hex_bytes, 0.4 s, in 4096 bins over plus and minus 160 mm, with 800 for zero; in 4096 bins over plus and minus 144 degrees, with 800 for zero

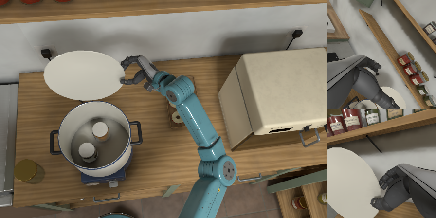R -71 832 465, -80 60 -1, -8 -9 99, 36, tips 15 21 124, 21 72 125, 4 72 125. L -385 534 184, 59 20 79, 78 -42 -47, 96, tips 15 12 123, 21 -106 124, 4 -106 125. Camera 1240, 7 92 38, 100 -8 0

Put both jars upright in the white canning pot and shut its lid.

8477A98337F480E7C8A158008008008008008008008008008007FF7FF800800800000800800800800800800800800800
